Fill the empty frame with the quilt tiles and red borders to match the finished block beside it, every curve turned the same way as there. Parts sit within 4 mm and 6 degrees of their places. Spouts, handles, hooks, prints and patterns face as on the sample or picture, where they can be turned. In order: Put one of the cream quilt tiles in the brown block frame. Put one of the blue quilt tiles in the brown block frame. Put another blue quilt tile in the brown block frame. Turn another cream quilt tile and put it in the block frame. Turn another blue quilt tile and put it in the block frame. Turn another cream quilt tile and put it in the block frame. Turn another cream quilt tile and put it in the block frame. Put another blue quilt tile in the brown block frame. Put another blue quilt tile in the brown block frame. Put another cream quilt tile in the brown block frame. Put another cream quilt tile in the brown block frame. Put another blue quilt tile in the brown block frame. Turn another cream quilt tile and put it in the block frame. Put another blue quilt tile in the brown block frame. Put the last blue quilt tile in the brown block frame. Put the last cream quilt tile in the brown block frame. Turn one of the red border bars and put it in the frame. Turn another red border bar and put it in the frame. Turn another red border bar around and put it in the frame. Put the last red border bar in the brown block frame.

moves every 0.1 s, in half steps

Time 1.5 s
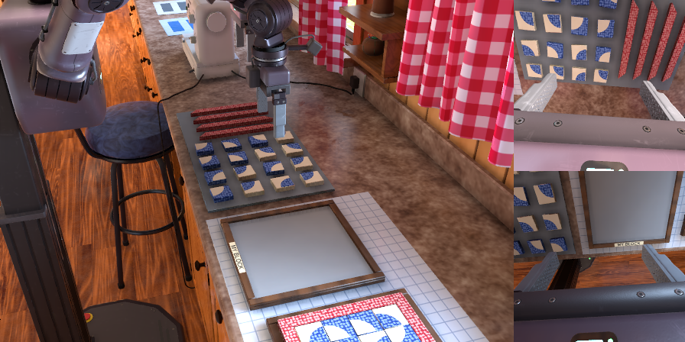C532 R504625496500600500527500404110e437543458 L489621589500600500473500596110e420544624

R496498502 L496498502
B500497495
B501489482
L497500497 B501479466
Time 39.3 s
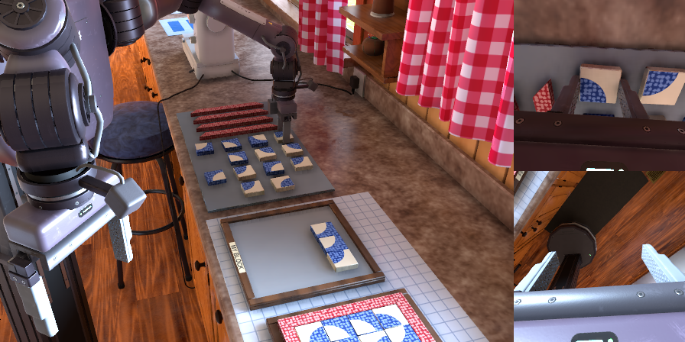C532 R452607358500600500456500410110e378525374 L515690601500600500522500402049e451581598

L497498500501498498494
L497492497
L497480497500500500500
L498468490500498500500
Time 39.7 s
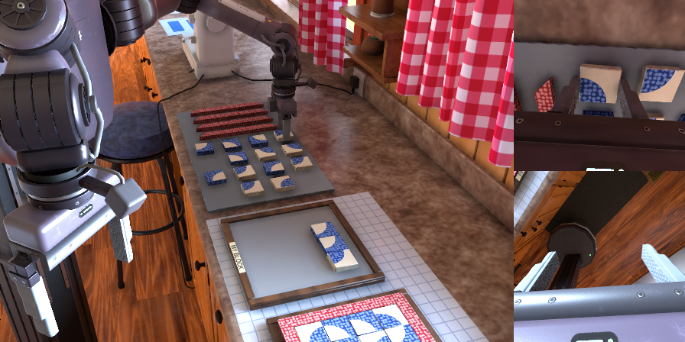C532 R452607358500600500456500410110e378525374 L514688600500600500523500403049e450582598

L501458477500490500500
L505456460500482500500
L506462443500474500500
L508476428500468500500
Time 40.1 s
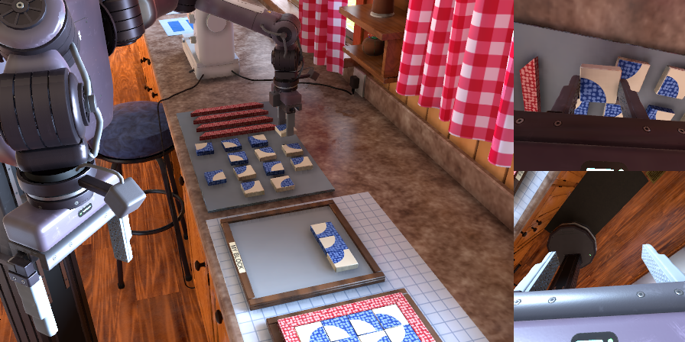C532 R452607358500600500456500410110e378525374 L516679590501600500539500408049e448582599

L510490420500464500500
L511496418500464500500
L510498420499464502500
L508498418499462502500
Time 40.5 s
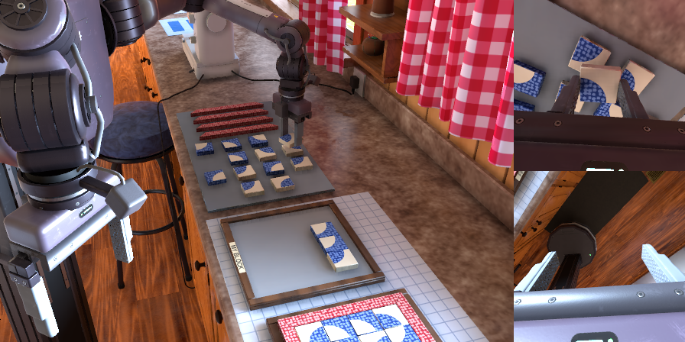C532 R452607358500600500456500410110e378525374 L519679572500600500562500422049e454581597

L508498418498462499500
L510498420498464499500
L511498418500464500500
L509496417500462500500
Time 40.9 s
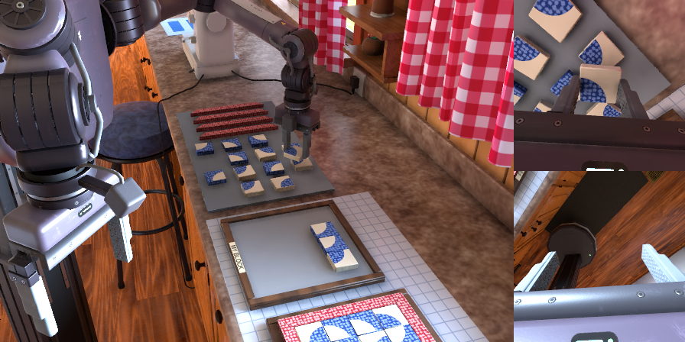C532 R452607358500600500456500410110e378525374 L522679554500600500582500442049e463580592

L509496417500462500500
L510498420500462500500e555490462
L510498420500462500500e553490455
L511496418498462499500e551494454
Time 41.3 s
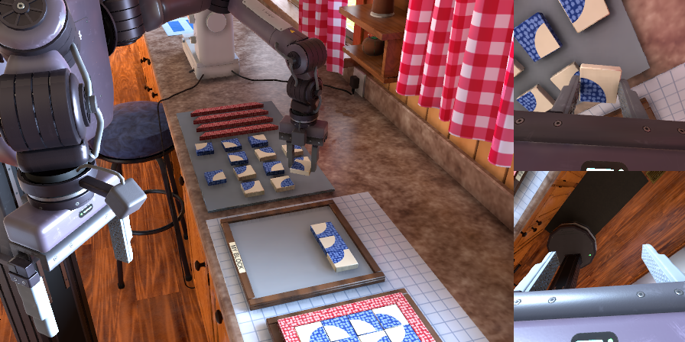C532 R452607358500600500456500410110e378525374 L524679536500600500595500468049e474578584

L510498420498464499500
L510498420500464500500
L510498420500462500500
L511500418500462500500
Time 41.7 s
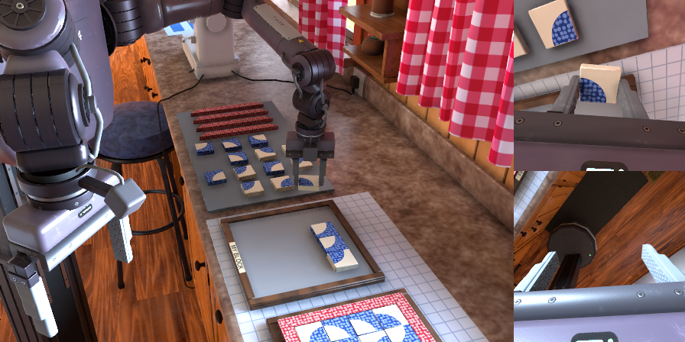C532 R452607358500600500456500410110e377525374 L527679518500600500600500496049e484578573

L510506420500464500500
L510514425498466499500
L509518432498468499500
L504518449500474500500e525510445
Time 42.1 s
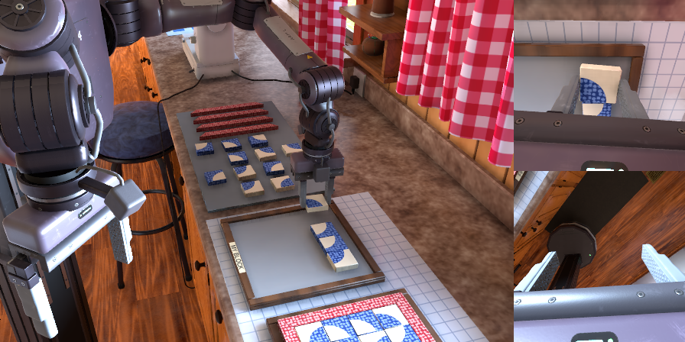C532 R452607358500600500456500410110e377525374 L529682502500600500598500521049e492581560

L501514467500484500500
L500510484498492499500
L498504496
hold
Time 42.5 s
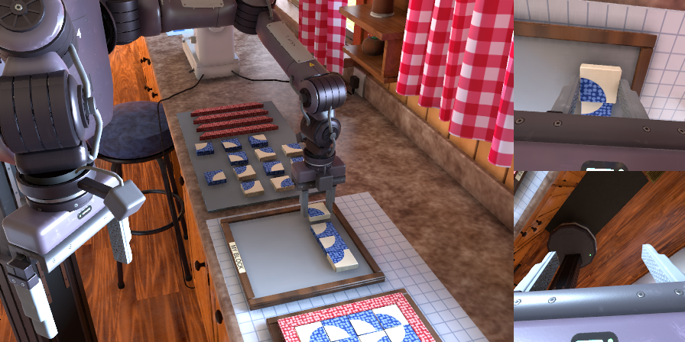C532 R452607358500600500456500410110e377524373 L530684499500600500596500527049e493582555

hold
hold
L500508500
L500518500
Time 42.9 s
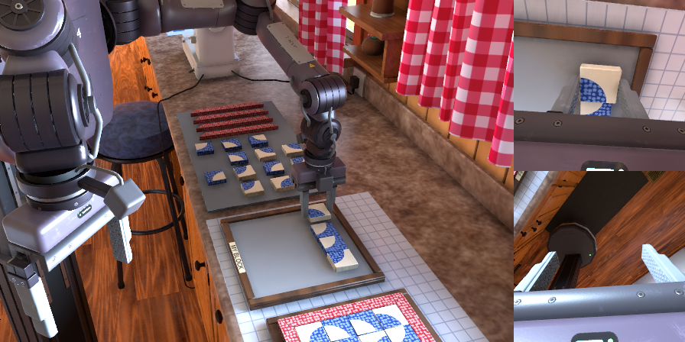C532 R452607358500600500456500410110e377524373 L530686499500600500596500526049e494582555

L498520499
L498516499
L497510500
L497504500
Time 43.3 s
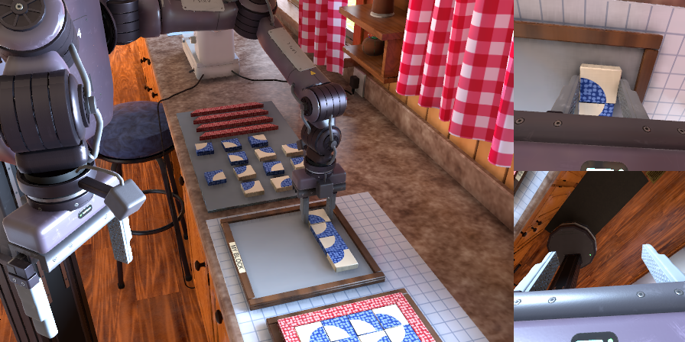C532 R452607358500600500456500410110e377524373 L530689498500600500596500526049e494584553

hold
hold
L497498500500500500511
hold
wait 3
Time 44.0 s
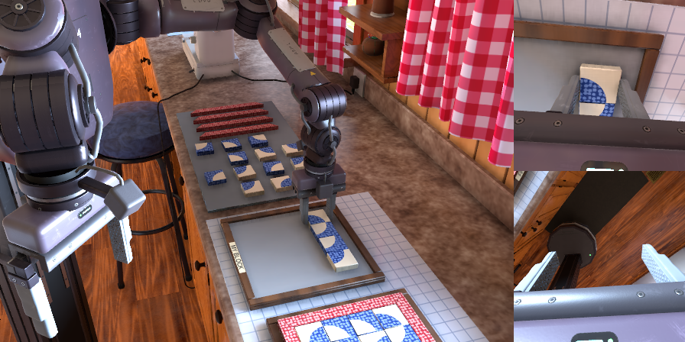C532 R452607358500600500456500410110e377524373 L530689498500600500596500526057e494584553

hold
hold
L499490502
L496478505
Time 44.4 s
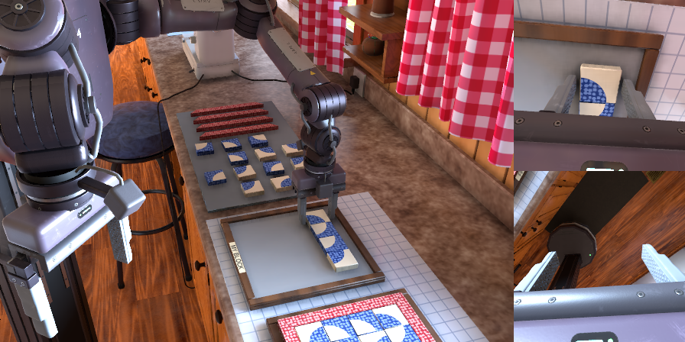C532 R452607358500600500456500410110e377524373 L530689498500600500596500526060e494584554

L484466516
L470460533
L455466551
L442474569
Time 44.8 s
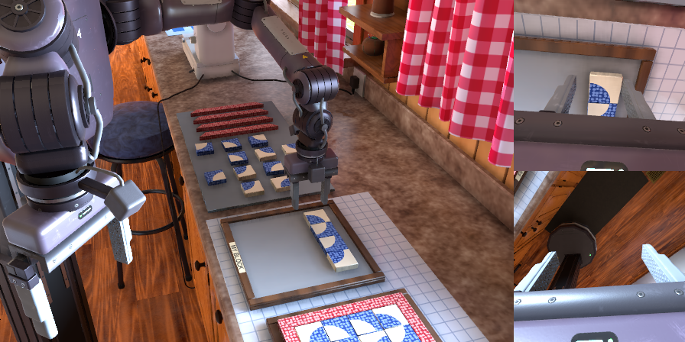C532 R452607358500600500456500410110e377524373 L524681505500600500596500526060e490581563

L432486579
L428494583
L428500583
L427500582
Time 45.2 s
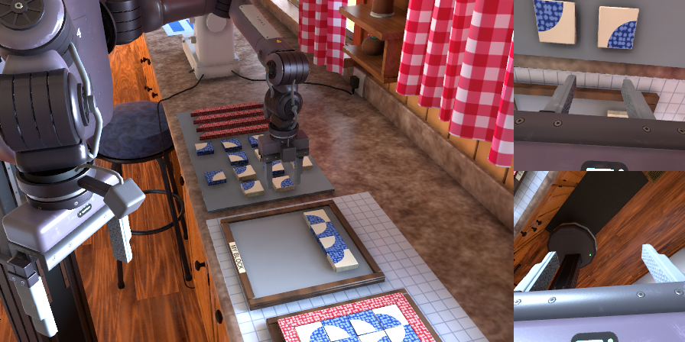C532 R452607358500600500456500410110e377524373 L510679523500600499596500526060e476580582

L427500582
L427500582
L427500582
Re507500501 L428500583e396496547
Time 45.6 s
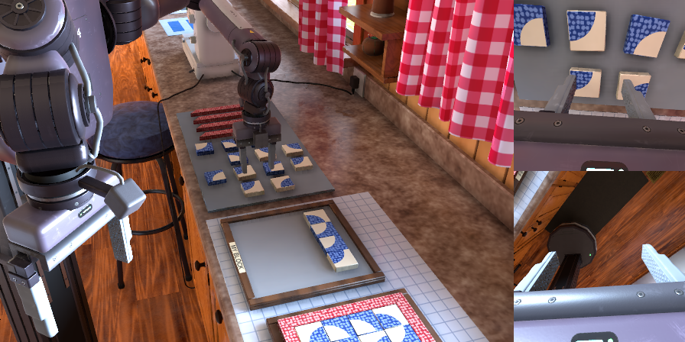C532 R452607358500600500456500410110e378524373 L494680541500600499596500526060e455578596

L428498583e387498536
L428498581e382494529
L425500584e382486519
L427500582e384478505
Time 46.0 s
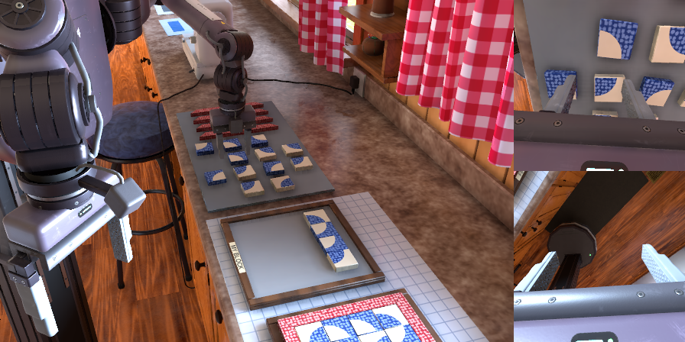C532 R452607358500600500456500410110e378524373 L478680559500600499596500526060e428577603

L427504582e394476496
L428508581e399476487
L436514574e418478483
L445518563e452470486
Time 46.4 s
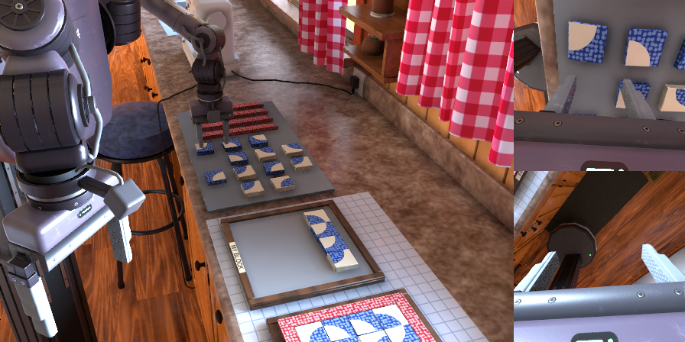C532 R452607358500600500456500410110e378524373 L463682577500600499596500526060e405571601

L460516545e491462492
L475512526e505468497
L490506512e508484499
hold
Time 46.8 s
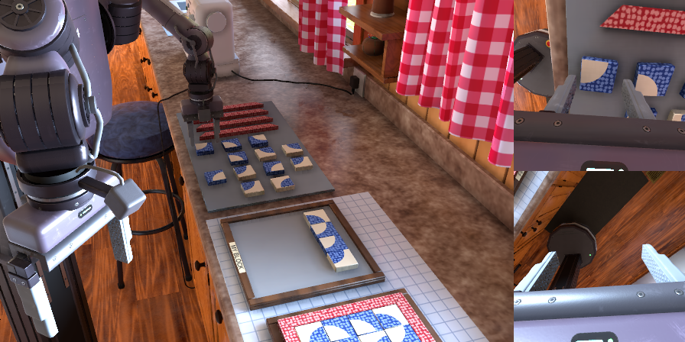C532 R452607358500600500456500410110e378524373 L458684584500600499596500526060e404565599

hold
hold
hold
hold
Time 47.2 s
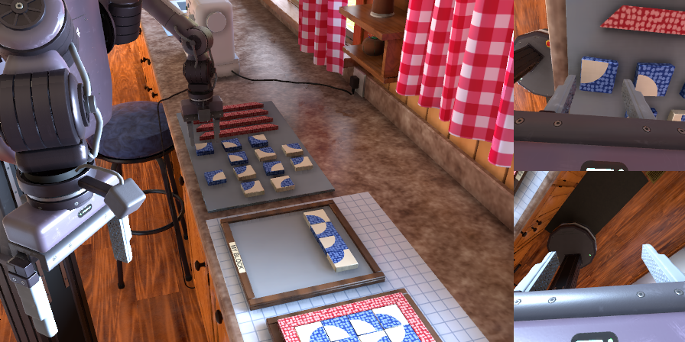C532 R452607358500600500456500410110e378524373 L457684584500600500596500526060e404565599

L500498497
hold
hold
hold
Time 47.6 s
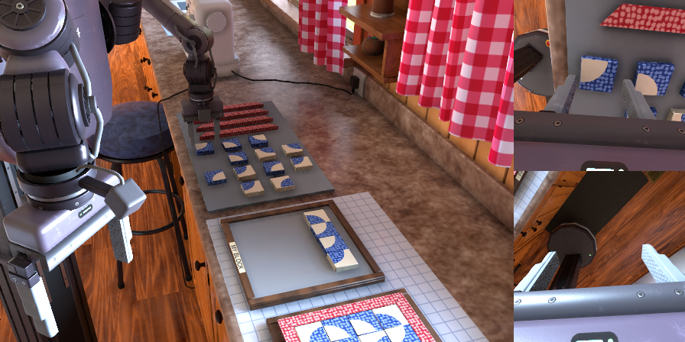C532 R452607358500600500456500410110e378524373 L458684584500600500596500526060e404565599

L493512502501504498500
L490526502501508498500
L493526502500506500500
L497520503
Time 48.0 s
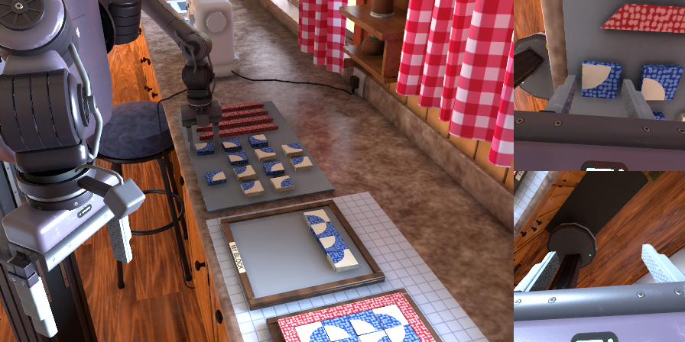C532 R452607358500600500456500410110e378524373 L457689584500600500597500523060e406566600

L499510502
hold
hold
hold
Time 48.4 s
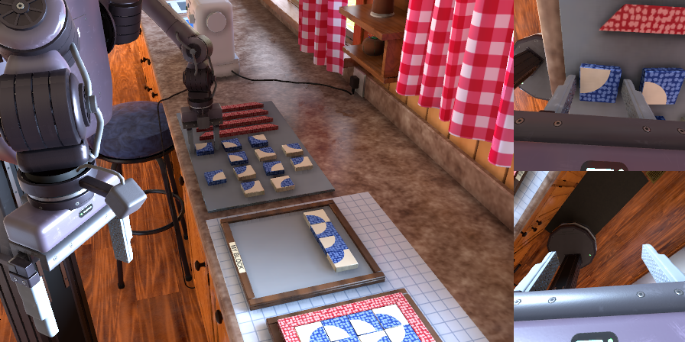C532 R452607358500600500456500410110e378524373 L457690584500600500597500523060e407566600

L498498499500500500484
hold
L497500500
hold
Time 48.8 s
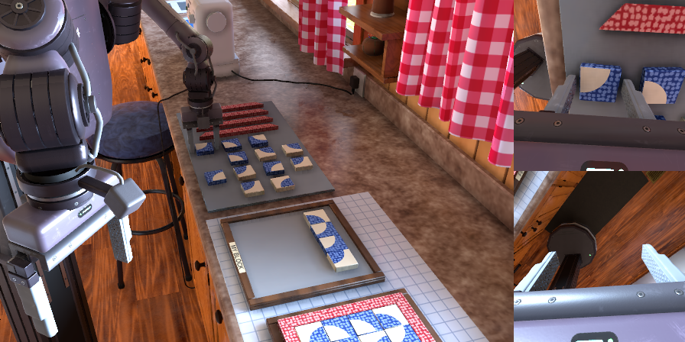C532 R452607358500600500456500410110e378524373 L457690584500600500597500523055e407566600

hold
hold
L498492499
L498482499500500500494
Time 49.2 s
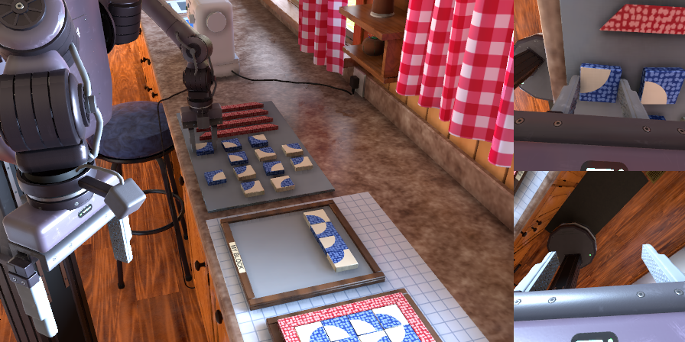C532 R452607358500600500456500410110e378524373 L457690584500600500597500523049e407566600

L503470490500504500500
L512458473500510500500e494492498
L523456454500516500500e509500502
L535464436500522500500e536506509
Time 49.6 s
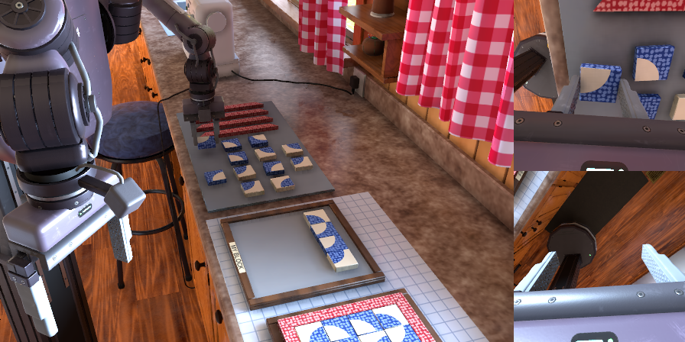C532 R452607358500600500456500410110e378524373 L460682578500600500599500516049e406564600

L544478419500528500500e565516515
L547490412500530500500e589528514
L551498410500532500500e603534510
L551500407500532500500e617536501
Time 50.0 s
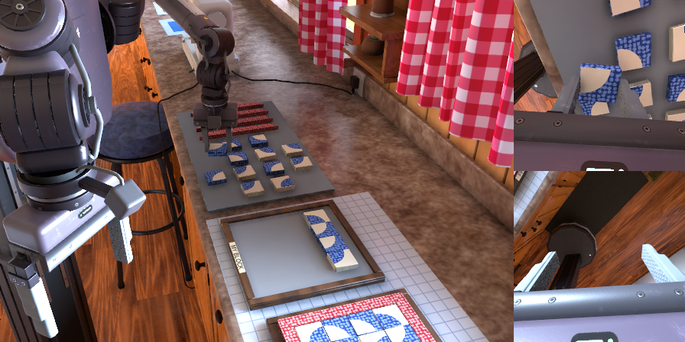C532 R452607358500600500456500410110e378524373 L471679560500600500600500493049e424570603

L550498409500532500500e620538490
L548498407500532500500
L550498409498532499500
L550500406498532499500
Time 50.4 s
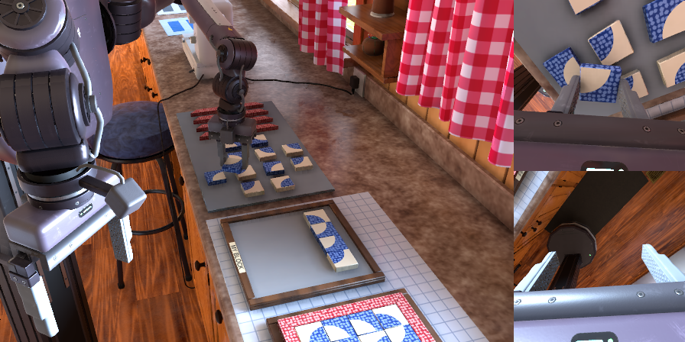C532 R452607358500600500456500410110e378524373 L482679539500600500595500469049e450577598

L550498406501532498500
L548498407501532498500
L548498407500532500500
L550498409500532500500
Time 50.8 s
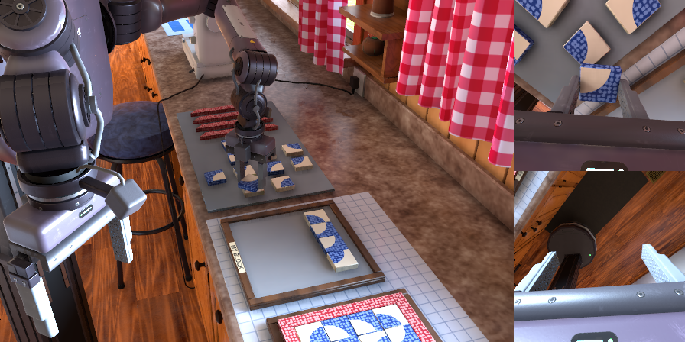C532 R452607358500600500456500410110e378524373 L493679519500600500584500446049e474582584

L550498409498532499500
L550498409498532499500e567504416
L549498410500532500500
L550498409500532500500
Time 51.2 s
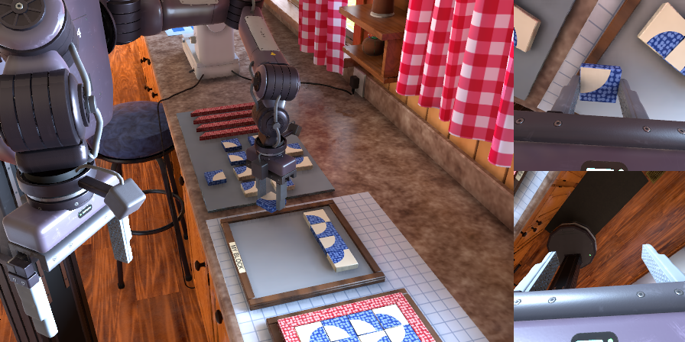C532 R452607358500600500456500410110e377524373 L505679498500600500569500427049e489584565

L550498409498532499500
L550498409498532499500
L549500410501532498500
L549506410501532498500
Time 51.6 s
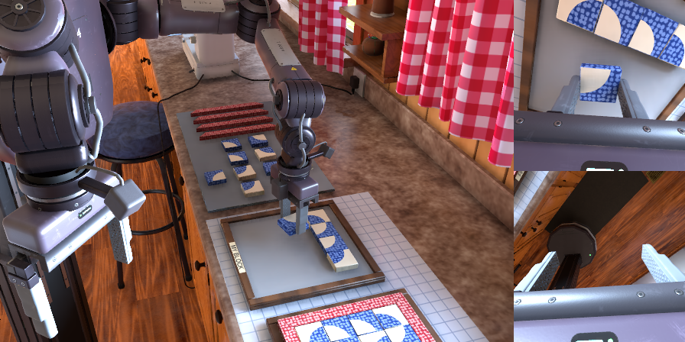C532 R452607358500600500456500410110e377524373 L516679478500600500549501413049e497585544

L546512416498530499500
L541518425498526499500
L532520443498520499500
L519516464498514499500
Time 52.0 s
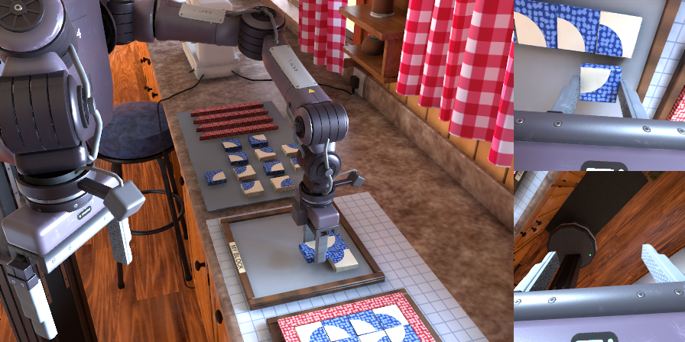C532 R452607358500600500456500410110e377524373 L526683460500600500530500405049e498587524

L511508483498508499500
hold
hold
L497500503500500500500
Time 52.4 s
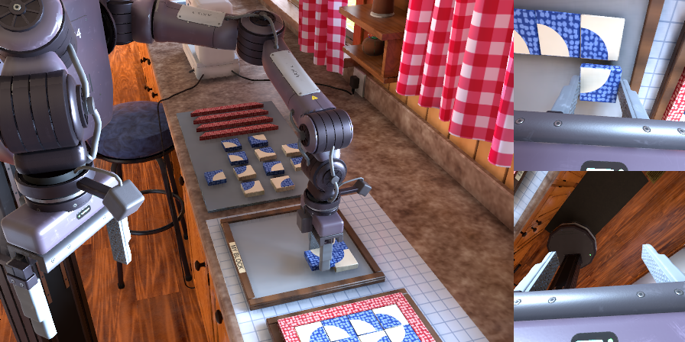C532 R452607358500600500456500410110e377524373 L527684458500600500527500404049e498588521

hold
hold
hold
hold
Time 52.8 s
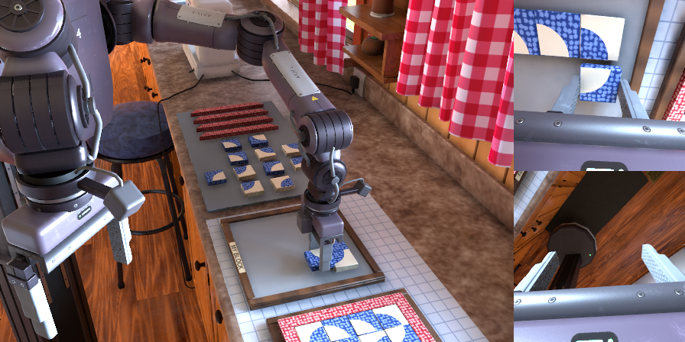C532 R452607358500600500456500410110e377524373 L527684458500600500526500404049e498588521

L498498506
L499498507
hold
hold
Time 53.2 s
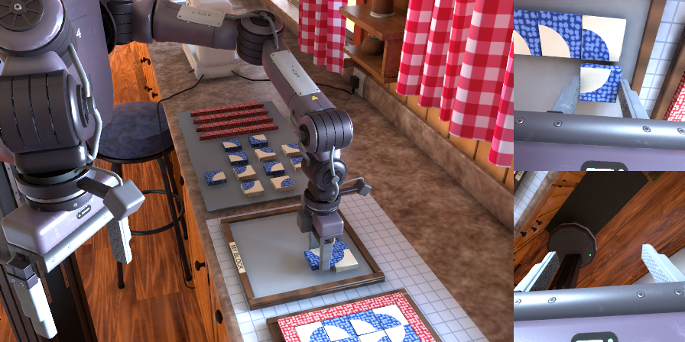C532 R452607358500600500456500410110e377524373 L527684458500600500527500404049e498588521

hold
L496508502
L495518503
L499520504
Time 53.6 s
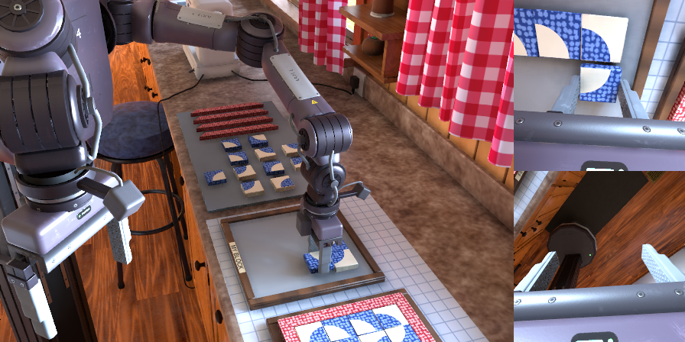C532 R452607358500600500456500410110e377524373 L527687458500600500526500404049e497589521

L502514504
L500508503e500500484
L500504503
hold
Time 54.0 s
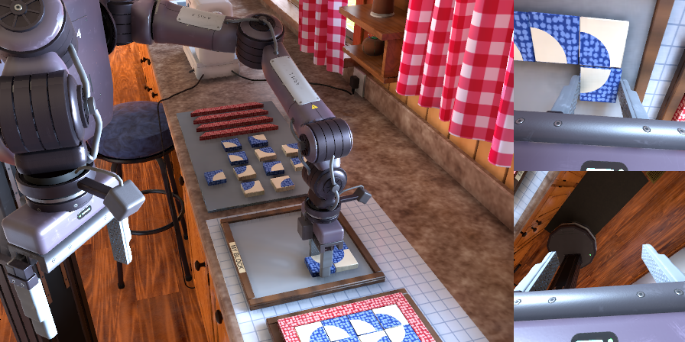C532 R452607358500600500456500410110e377524373 L528689458500600500526500404049e497589520

L497500503
hold
hold
L497500503500500500511
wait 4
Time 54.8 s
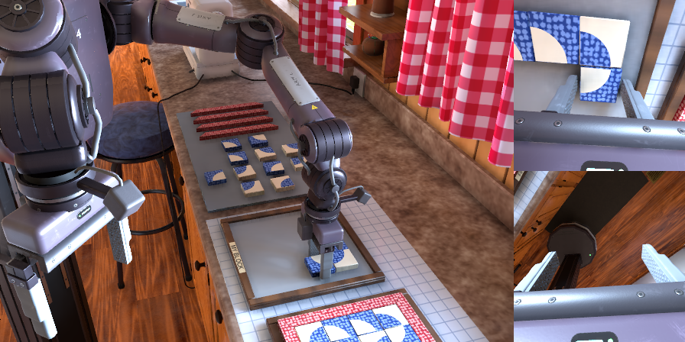C532 R452607358500600500456500410110e377524373 L528689459500600500527500404060e497589519

hold
L499496504
L499488504
L496478507
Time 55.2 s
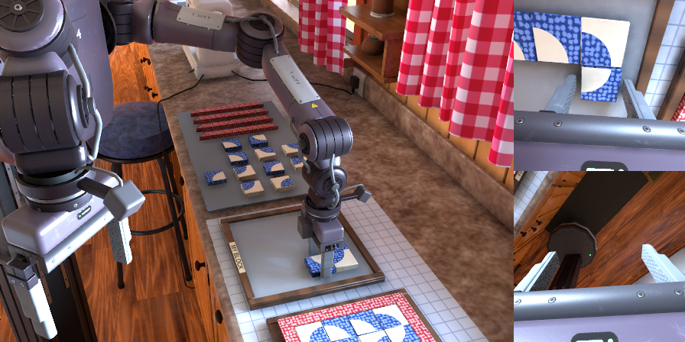C532 R452607358500600500456500410110e377524373 L528688459500600500527500404060e497589520

L488466521
L481460539
L472464562500498500500
L464474584
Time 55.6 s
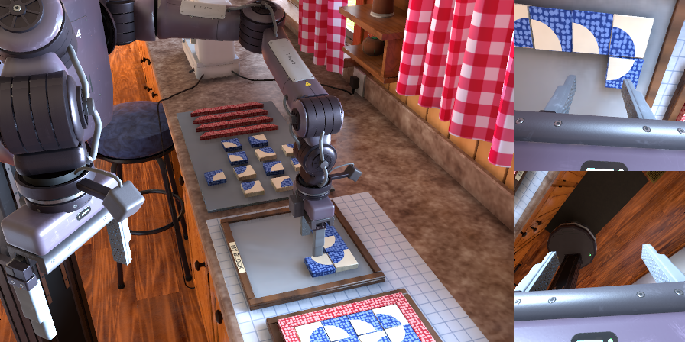C532 R452607358500600500456500410110e377524373 L523680469501600500527500404060e498585531

L459486596500498500500
L455496601
L451500603499498502500
L453500601
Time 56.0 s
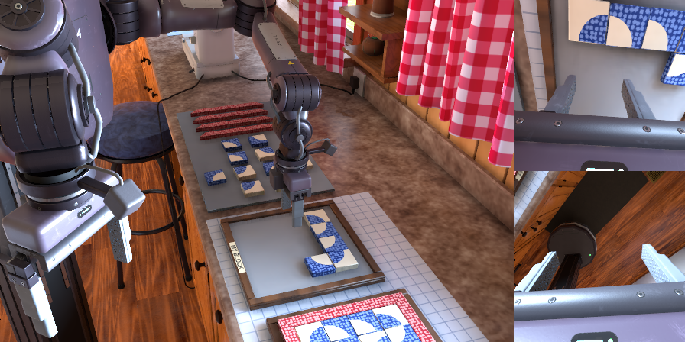C532 R452607358500600500456500410110e377524373 L513679491501600499529499404060e494583554

L453498601502498501500
L453498601502496501500e452490583
L453500601e444486583
L454500599
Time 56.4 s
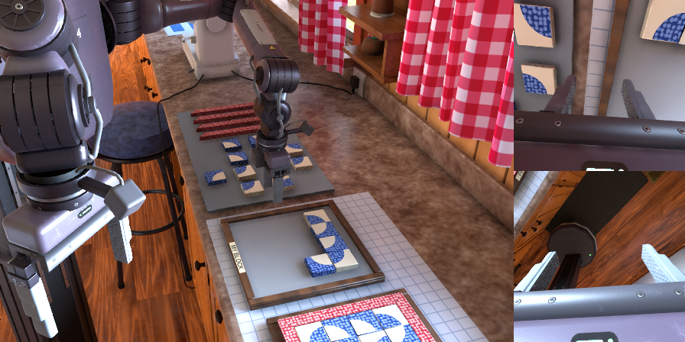C532 R452607358500600500456500410110e377524373 L503679513500600500530500405060e482581575

L453500601500498500500
L453500601
L453504601
L455510598502498501500
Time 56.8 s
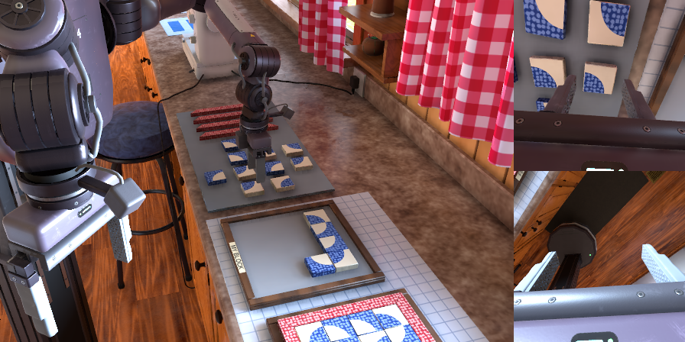C532 R452607358500600500456500410110e378524373 L493680536500600500531500405060e462579592

L460514589
L464518574500498500500
L474516554
L483510533
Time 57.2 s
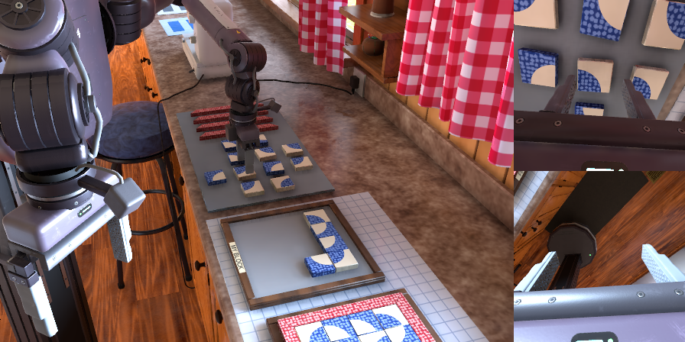C532 R452607358500600500456500410110e378524373 L487684550500600500533500405060e447577599

L493504515
hold
L498500499
hold
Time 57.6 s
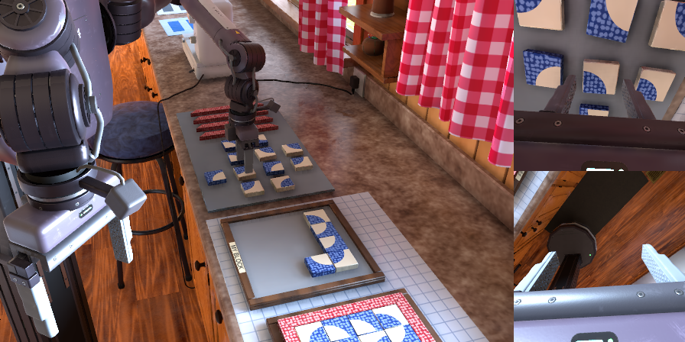C532 R452607358500600500456500410110e378524373 L487684551500600500533500405060e445576600

hold
L496508499
L496518499
L498520499
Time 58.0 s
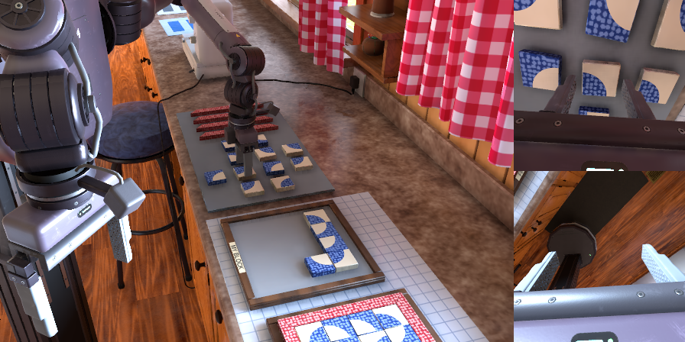C532 R452607358500600500456500410110e378524373 L486687551500600500533500405060e446577599

L500516500501498498500
L497508500
L497502500500500500500
L497498500
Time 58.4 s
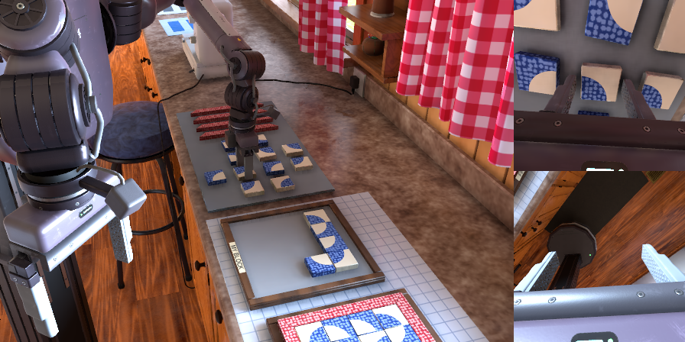C532 R452607358500600500456500410110e378524373 L487689551500600500533500406060e448577599

hold
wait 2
L498498499
L498498496
hold
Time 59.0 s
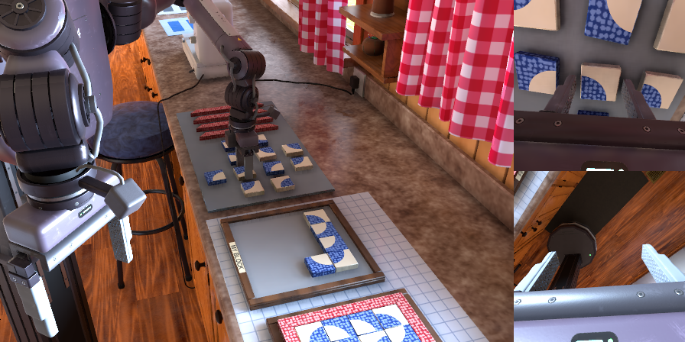C532 R452607358500600500456500410110e378524373 L487689551500600500533500406060e448577599

hold
hold
L497500500500500500484
hold
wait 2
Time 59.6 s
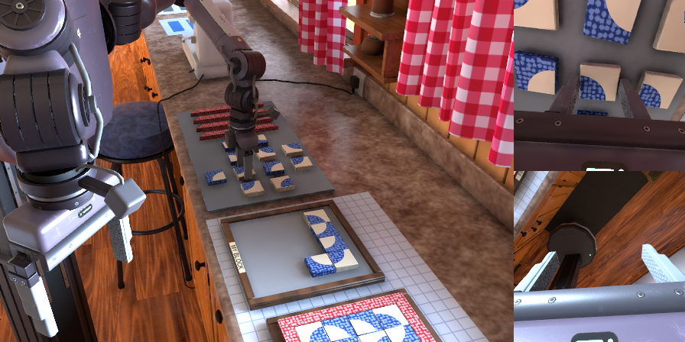C532 R452607358500600500456500410110e378524373 L487689551500600500533500406049e448577599

hold
hold
L498492499500500500494
L498482499
L501472493498496499500
